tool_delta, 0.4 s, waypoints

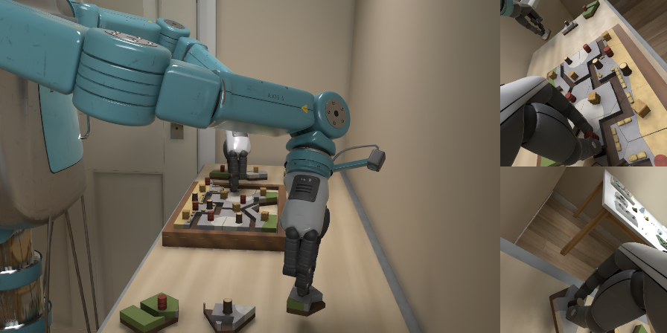R 76 301 599, 0 100 0, -33 0 -94, 2, tips 15 35 124, 16 60 125, 6 44 70. L -30 313 1087, -4 100 1, -22 -2 98, 1, tips 15 -36 125, 16 -59 125, 7 -44 70. Base. Camera 377, 0 24 97, 100 -2 0

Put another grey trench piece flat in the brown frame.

R500500480500499500498t500504500i500497500m500500500 L500500500500500500499t500495499i500504499m500500501 B500500500
